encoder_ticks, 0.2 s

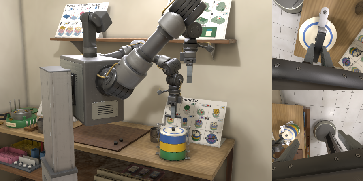R joints 151 34 -121 118 -75 46 -154, 414 -264 515, 0 0 -100, -64 -77 0, 110. L joints 106 1 -117 82 -65 20 -60, 557 44 249, 0 0 -100, 78 63 0, 19. Torso joints 813. Camera -431 -1314 715, 47 86 -19, 88 -48 0
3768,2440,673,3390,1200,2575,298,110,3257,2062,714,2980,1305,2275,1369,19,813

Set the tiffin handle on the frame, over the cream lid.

3769,2440,673,3391,1200,2575,299,110,3256,2062,715,2982,1305,2273,1370,0,813
